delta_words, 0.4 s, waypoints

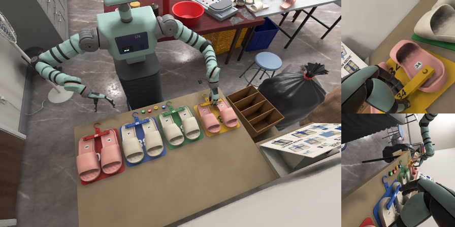R -382 789 494, 18 84 -51, 95 0 32, 81, tips 12 -13 102, 18 92 103, 4 92 104. L 272 877 594, -2 100 -1, -33 0 94, 17, tips 12 -23 105, 18 -52 106, 3 -53 105. Base. Camera 1715, 0 86 50, 100 0 0

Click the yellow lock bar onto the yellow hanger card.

R right 0 tipaway 0t500500500i500499500m500500500 L up 12 close 6t501495500i500504500m500502500 B500500500
